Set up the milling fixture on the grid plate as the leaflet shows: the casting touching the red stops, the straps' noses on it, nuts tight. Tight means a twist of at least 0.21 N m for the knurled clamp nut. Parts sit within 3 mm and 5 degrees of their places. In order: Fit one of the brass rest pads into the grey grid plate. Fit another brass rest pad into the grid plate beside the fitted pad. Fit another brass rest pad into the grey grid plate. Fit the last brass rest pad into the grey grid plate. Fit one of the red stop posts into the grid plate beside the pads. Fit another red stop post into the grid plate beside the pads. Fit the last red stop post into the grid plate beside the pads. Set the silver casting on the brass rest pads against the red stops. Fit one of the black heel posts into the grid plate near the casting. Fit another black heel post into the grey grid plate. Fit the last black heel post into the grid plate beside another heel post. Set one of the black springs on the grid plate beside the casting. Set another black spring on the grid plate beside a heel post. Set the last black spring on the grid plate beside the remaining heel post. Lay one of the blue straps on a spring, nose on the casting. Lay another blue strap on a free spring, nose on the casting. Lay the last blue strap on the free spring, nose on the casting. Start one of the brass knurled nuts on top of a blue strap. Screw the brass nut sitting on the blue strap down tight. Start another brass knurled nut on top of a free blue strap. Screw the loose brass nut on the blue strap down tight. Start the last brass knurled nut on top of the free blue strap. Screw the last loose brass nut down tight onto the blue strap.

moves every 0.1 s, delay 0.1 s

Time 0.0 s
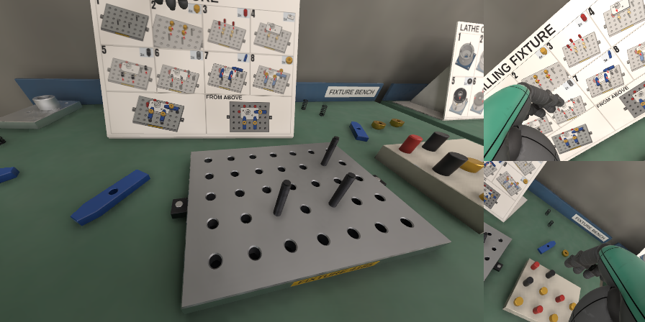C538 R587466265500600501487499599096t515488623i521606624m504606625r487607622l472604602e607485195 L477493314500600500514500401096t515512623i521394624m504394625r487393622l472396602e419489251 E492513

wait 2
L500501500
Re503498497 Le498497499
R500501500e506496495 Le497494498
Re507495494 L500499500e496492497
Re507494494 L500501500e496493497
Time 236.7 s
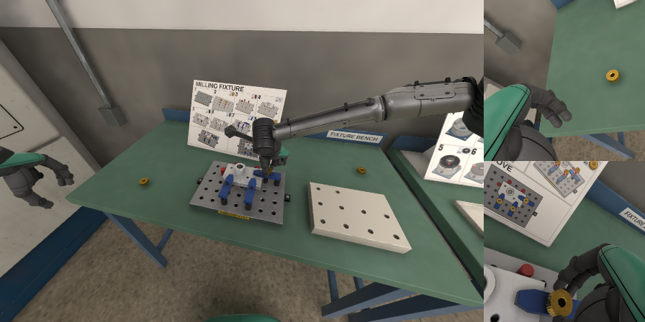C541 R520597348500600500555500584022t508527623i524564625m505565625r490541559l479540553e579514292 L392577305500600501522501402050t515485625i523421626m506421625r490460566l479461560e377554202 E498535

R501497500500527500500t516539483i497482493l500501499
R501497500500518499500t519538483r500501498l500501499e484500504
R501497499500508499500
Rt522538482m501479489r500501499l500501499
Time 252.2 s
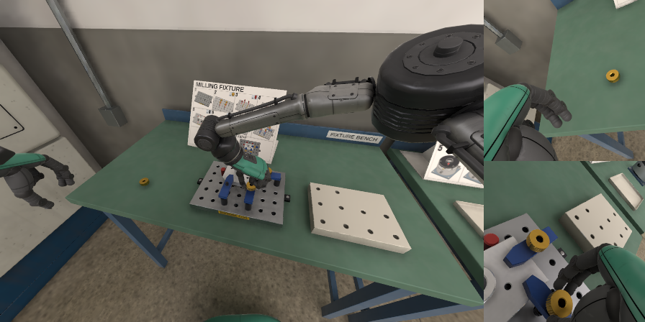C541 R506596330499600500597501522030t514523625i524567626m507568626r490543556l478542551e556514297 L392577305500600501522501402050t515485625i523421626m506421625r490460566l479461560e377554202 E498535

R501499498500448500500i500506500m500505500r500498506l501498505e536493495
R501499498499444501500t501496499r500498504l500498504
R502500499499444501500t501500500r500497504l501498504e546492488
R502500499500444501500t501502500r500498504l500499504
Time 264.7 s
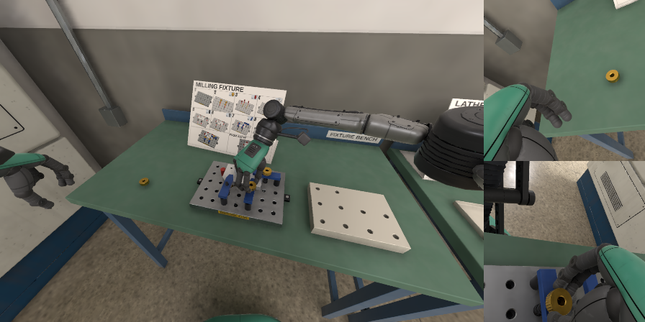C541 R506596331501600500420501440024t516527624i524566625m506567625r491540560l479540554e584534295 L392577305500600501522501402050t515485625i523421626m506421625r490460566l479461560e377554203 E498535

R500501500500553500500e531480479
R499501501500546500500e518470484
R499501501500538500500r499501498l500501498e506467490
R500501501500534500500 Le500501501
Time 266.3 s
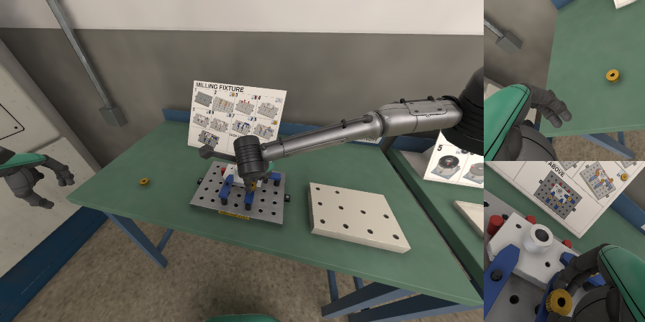C541 R506596331499600500540500592024t515527624i524565625m506566625r490543556l478541551e577520296 L392577305500600501522501402050t515485625i523421626m506421625r490460566l479461560e377554203 E498535

R500500501500556499500e459514510
R500500501499555499500
R500500501499547499500t506528490e472512504
R500500500499536499500e476497500
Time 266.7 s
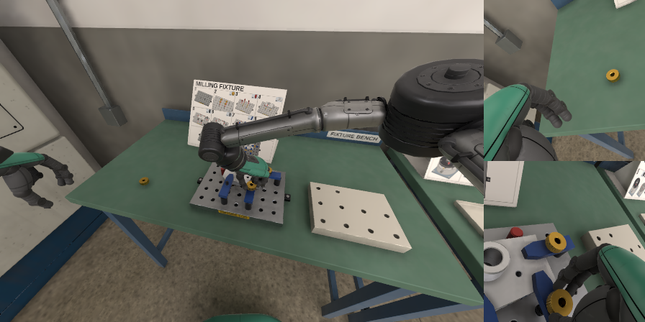C541 R506596330500600501597500524024t513527624i524565625m506567625r490543556l478541551e557525299 L392576304500600501522501402050t515485625i523421626m506421625r490460566l479461560e377554203 E498535

R500499500499522500500
R500499500499509500500e494496499
hold
hold
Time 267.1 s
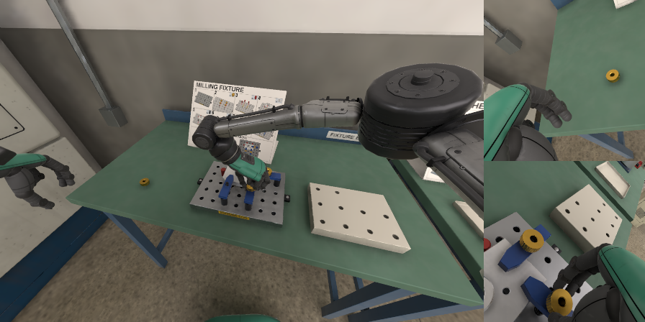C541 R506597331500600501600500498024t514527624i524565626m506567625r490543556l478541551e554524299 L392577305500600501522501402050t515485625i523421626m506421625r490460566l479461560e377554203 E498535

R500500500499499500500t505523493i498488496m500490496
R500500500499497500500t502510498i499495499m500496499
R500499500499491500500t500499500i500501500m500501500
R500500500499484500500i500501500
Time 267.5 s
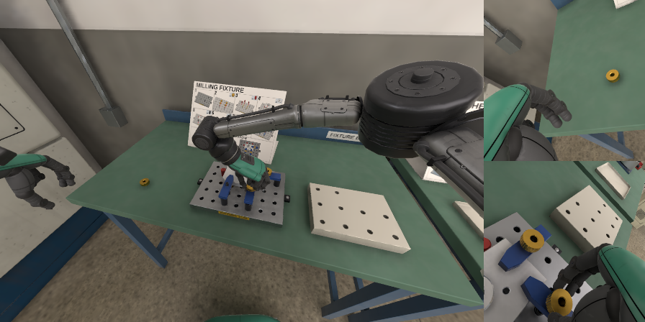C541 R506597331500600501600500502025t515526624i524566626m506567625r490543556l478541551e554523299 L392577305500600501522501402050t515485625i523421626m506421625r490460566l479461560e377554203 E498535

R500500500499471500500t500499500i500502500m500502500
R500500498499460500500t500498500i500502500m500502500e520485496
R501500497499451501500t499496500i500505500m500505500
R502500497499446501500t500494500i500506500m500506500r500499502l501498503e535483491
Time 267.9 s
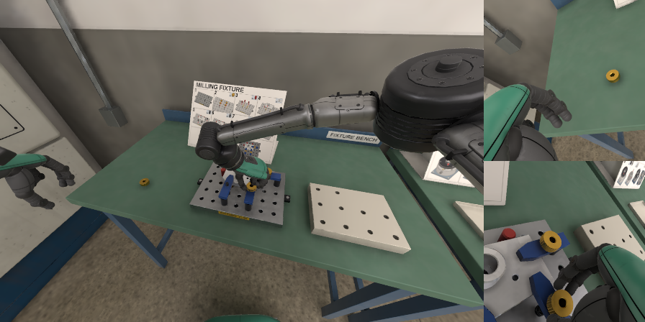C541 R506597330500600500587500548030t515524624i524568626m506569625r490543556l478541551e562518297 L392577305500600501522501402050t515485625i523421626m506421625r490460566l479461560e377554202 E498535

R502499498500444500500t500496500m500503500r500498506l500498505
R501499498500443500500t500499500r500498504e545489485
R501500499499443501500r500498507
R502500499499444501500t500501500l500501503e549500479
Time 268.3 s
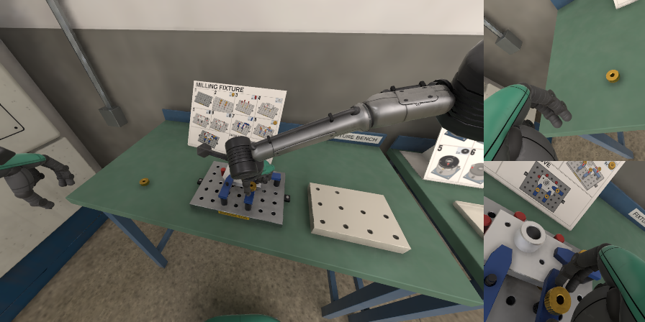C541 R506597330500600500531500595039t515520624i524573626m506574625r490541560l478539555e576514294 L392577305500600501522501402050t515485625i523421626m506421625r490460566l479461560e377554203 E498535

R502500499499446501500e543500478
R502500500499448502500r500500502l501500502e532499480
R501500501499456502500e519493485
R501498502500466502500r500500501l500500501
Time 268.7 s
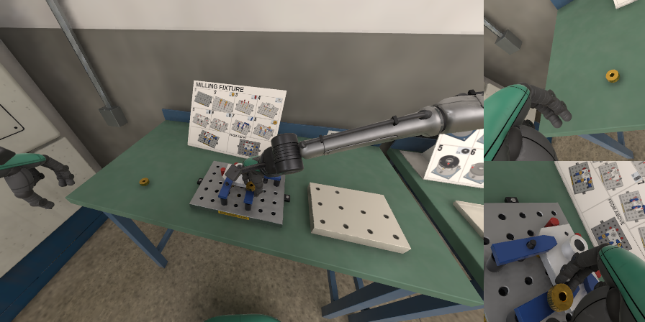C541 R507597329501600499444501583038t515520624i524574626m506573625r490540565l478540558e594512284 L392577305500600501522501402050t515485625i523421626m506421625r490460566l479461560e377554203 E498535

R501499501500471501500i500499499l500500501
R501499501500472501500e508513499
R501499502500471501500
R501500501500470501500l500499501
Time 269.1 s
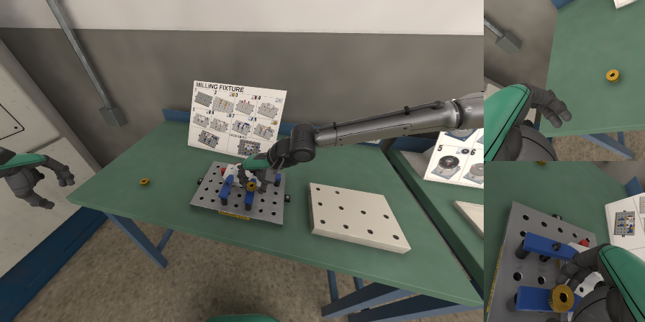C541 R507596329500600500417500555038t515520624i524573625m506574625r490540566l478540559e597513283 L392577305500600501522501402050t515485625i523421626m506421625r490460566l479461560e377554203 E498535

R501500501500470501500
R500500501500468500500
R500500501500461500500
R500500501500453500500i500500501e479524518
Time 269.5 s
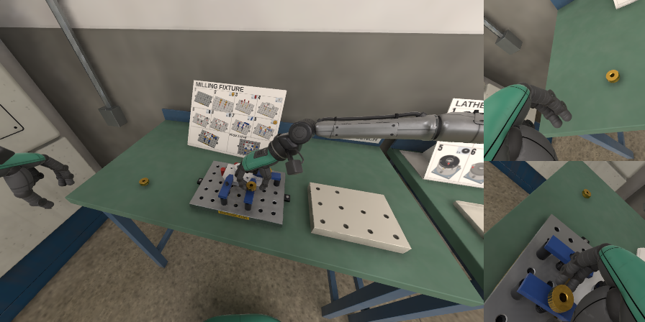C541 R508596330500600500400500506038t515520624i524573625m506574625r490540566l478539560e597529287 L392577305500600501522501402050t515485625i523421626m506421625r490460566l479461560e377554203 E498535

R500500501500447500500
R499500501500444500500e457512524
R499500501499442500500
R499499501500442500500e445504520
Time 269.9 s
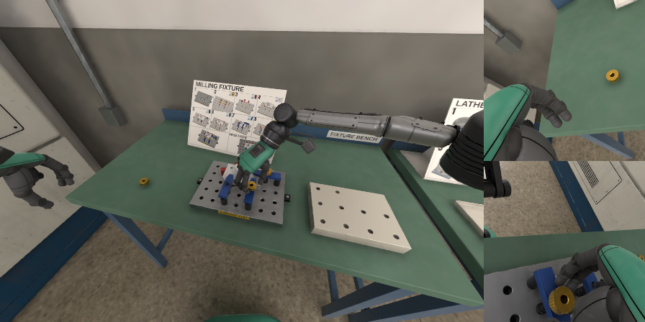C541 R508596330500600500419500441038t515520624i524573626m506574625r490540566l478539560e586534293 L392577305500600501522501402050t515485625i523421626m506421625r490460566l479461560e377554202 E498535

R499500501500443500500
R499500501501443499500e449499510
R499500501501443498500
R499499501501443498500e460492503
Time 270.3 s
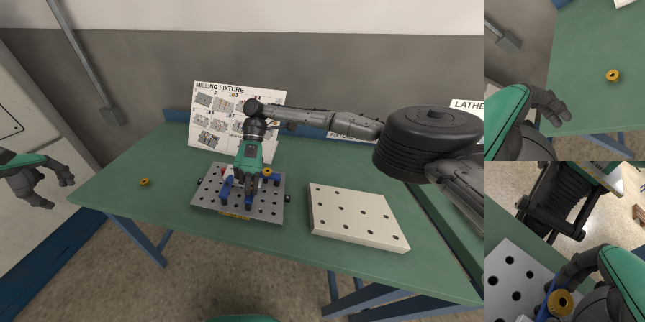C541 R507596330499600500503500400038t515520624i524573626m506573625r490540566l478539560e560536300 L392577305500600501522501402050t515485625i523421626m506421625r490460566l479461560e377554203 E498535

R499499500501451499500
R500499500501462499500
R500500500501478499500
R500500501501492499500
